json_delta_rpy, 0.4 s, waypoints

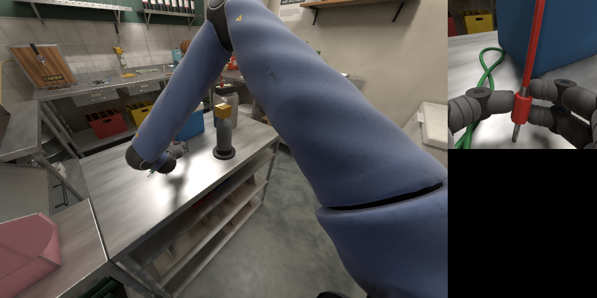R 816 112 879, 93 1 -38, 2 -100 1, 9, tips 0 -18 157, 15 14 159, -15 14 159. Base. Camera 141 -18 1342, 78 -16 -60, -20 -98 0

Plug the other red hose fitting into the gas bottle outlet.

{"arm": {"position": {"x": -0.6, "y": 0.3, "z": 11.2}, "grip": 0.00, "thumb": {"thumb_x": 0.0, "thumb_y": 12.5, "thumb_z": -6.4}, "index": {"index_x": 0.0, "index_y": -10.8, "index_z": -6.0}, "middle": {"middle_x": 0.0, "middle_y": -12.4, "middle_z": -6.0}}, "base": {"forward": 0.1, "left": 0.0, "turn_left": 0.0}}
